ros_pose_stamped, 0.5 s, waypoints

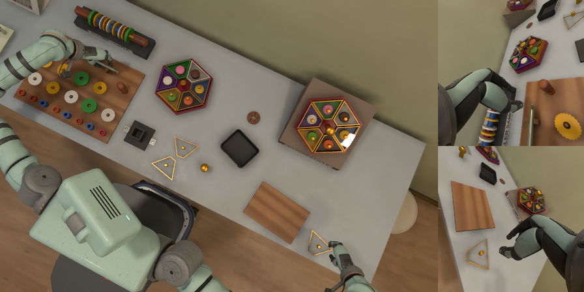R 335 -646 151, 0 0 -100, 86 50 0, 11, tips 13 23 104, 13 56 105, 5 36 62. L 543 323 151, 0 0 -100, -69 72 0, 11, tips 13 -22 105, 13 -57 106, 6 -36 62. Base. Camera 302 -224 1279, 15 5 -99, 46 -89 2
right_pose: {position: {x: 0.3346, y: -0.6464, z: 0.1515}, orientation: {x: -0.498, y: -0.867, z: 0.000, w: 0.002}}
right_gripper: {position: 0.0108}
right_thumb: {thumb_x: 0.0131, thumb_y: 0.0226, thumb_z: 0.1043}
right_index: {index_x: 0.0132, index_y: 0.0558, index_z: 0.1055}
right_middle: {middle_x: 0.0052, middle_y: 0.0363, middle_z: 0.0624}
left_pose: {position: {x: 0.5431, y: 0.3231, z: 0.1508}, orientation: {x: 0.372, y: -0.928, z: 0.000, w: 0.001}}
left_gripper: {position: 0.0115}
left_thumb: {thumb_x: 0.0128, thumb_y: -0.0223, thumb_z: 0.1047}
left_index: {index_x: 0.0128, index_y: -0.0567, index_z: 0.1059}
left_middle: {middle_x: 0.0056, middle_y: -0.0360, middle_z: 0.0622}
base: {forward: 0.0000, left: 0.0000, turn_left: 0.000}

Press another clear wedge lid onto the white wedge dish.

right_pose: {position: {x: 0.3334, y: -0.6464, z: 0.0737}, orientation: {x: -0.502, y: -0.865, z: -0.001, w: -0.003}}
right_gripper: {position: 0.0111}
right_thumb: {thumb_x: 0.0133, thumb_y: 0.0228, thumb_z: 0.1045}
right_index: {index_x: 0.0132, index_y: 0.0551, index_z: 0.1055}
right_middle: {middle_x: 0.0051, middle_y: 0.0362, middle_z: 0.0624}
left_pose: {position: {x: 0.5431, y: 0.3230, z: 0.1508}, orientation: {x: 0.372, y: -0.928, z: 0.000, w: 0.001}}
left_gripper: {position: 0.0117}
left_thumb: {thumb_x: 0.0130, thumb_y: -0.0217, thumb_z: 0.1047}
left_index: {index_x: 0.0128, index_y: -0.0565, index_z: 0.1058}
left_middle: {middle_x: 0.0056, middle_y: -0.0361, middle_z: 0.0624}
base: {forward: -0.0001, left: 0.0001, turn_left: 0.000}
